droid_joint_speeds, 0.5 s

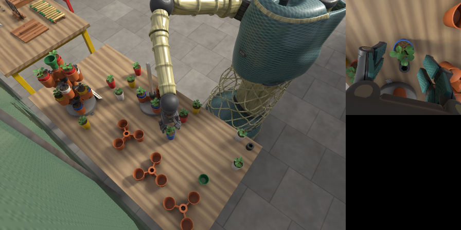R joints 106 8 62 88 109 65 -6, 741 150 136, 0 0 -100, 98 -20 0, 74. Torso joints 580. Base. Camera 958 610 1129, -23 -45 -86, -89 46 0

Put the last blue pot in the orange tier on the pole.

[-0.12, -0.03, -0.07, -0.03, -0.10, -0.12, 0.03, 0.34, 0.000, 0.000, 0.000, 0.000]
